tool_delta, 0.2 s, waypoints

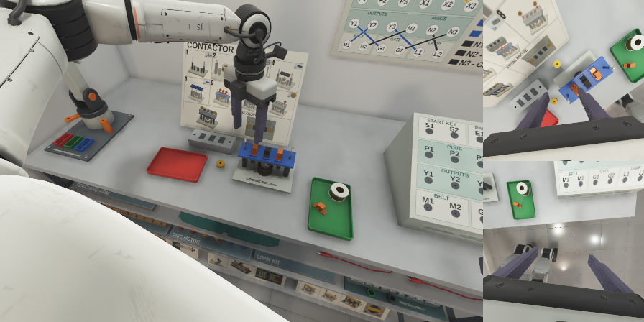R 370 277 35, 0 100 0, 87 0 -49, 128. L 18 390 447, 0 100 0, 68 0 -74, 73. Base. Head 29 49. Camera 532, 0 76 65, 100 0 0

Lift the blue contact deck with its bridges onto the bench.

R500500500 L505521499500500548500 B500500500 E500500
